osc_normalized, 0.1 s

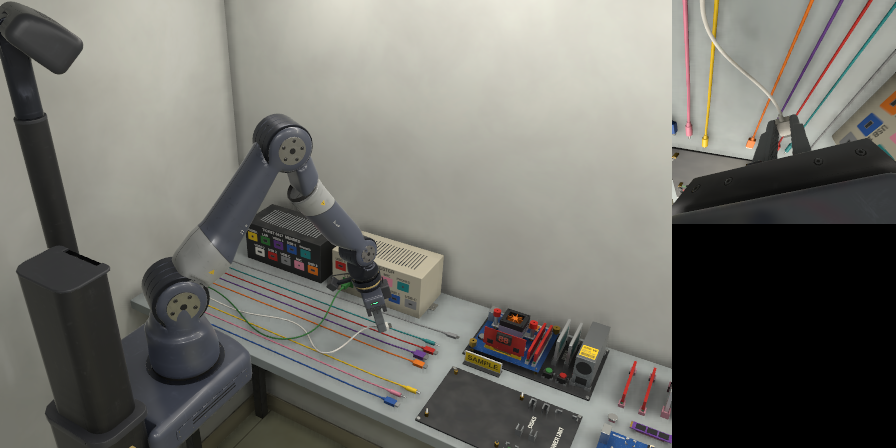R 459 -253 861, 16 -20 -97, 76 65 -1, 19. Base. Camera -652 -841 1825, 74 47 -48, 54 -84 -1

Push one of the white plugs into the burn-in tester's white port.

[0.053, 0.076, -0.001, -0.004, 0.002, 0.116, 1.00, 0.000, 0.000, 0.000]
